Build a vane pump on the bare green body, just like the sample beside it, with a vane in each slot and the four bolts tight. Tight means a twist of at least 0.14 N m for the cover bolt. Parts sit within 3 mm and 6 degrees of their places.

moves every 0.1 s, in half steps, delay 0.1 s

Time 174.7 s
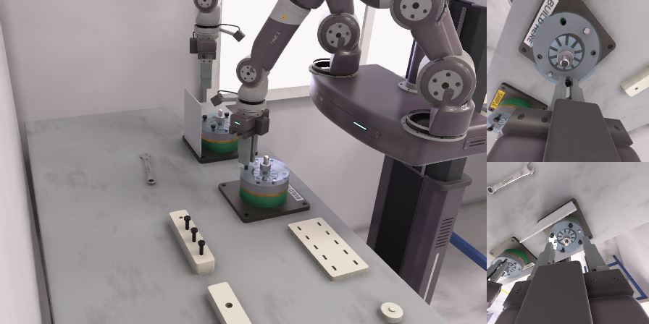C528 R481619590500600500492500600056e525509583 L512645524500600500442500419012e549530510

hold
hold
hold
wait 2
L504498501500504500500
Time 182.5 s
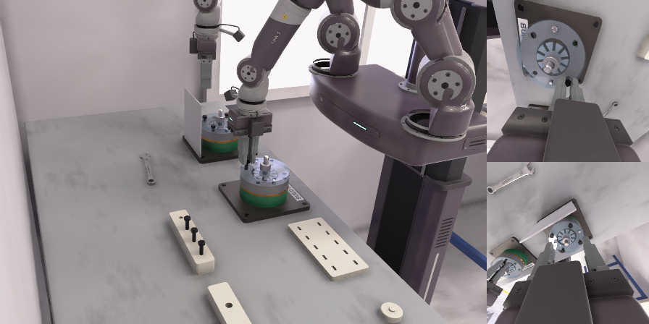C528 R481619590500600500492500600056e525509583 L512645524500600500408499460012e549530510

L504500499500504500500
L504500499500524500500
L504500499500548500500
L504500499500572500500
L504500499498592500500
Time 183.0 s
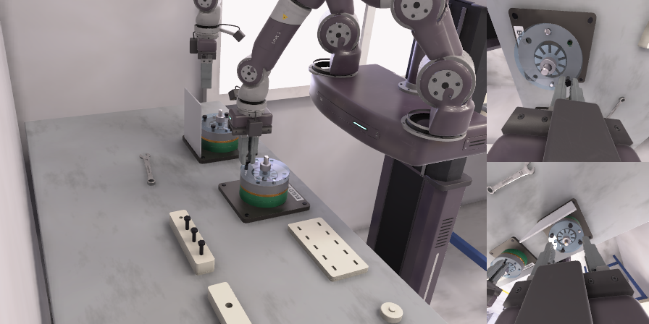C528 R481619590500600500492500600056e525509583 L512645524499600500403499478012e549530510

L504500499498600500500
L504500499498602498500
L504500499498600498500
L504500499498604500500
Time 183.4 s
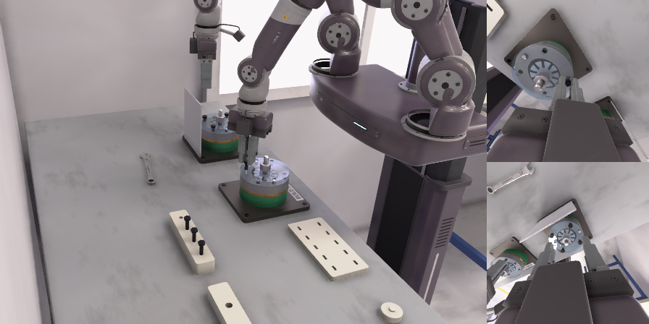C528 R481619590500600500492500600056e525509583 L512645524499600500412499547012e549530510

L502500500500602500500
L502500500498602498500
L502500500498602498500
L502500500498602500500
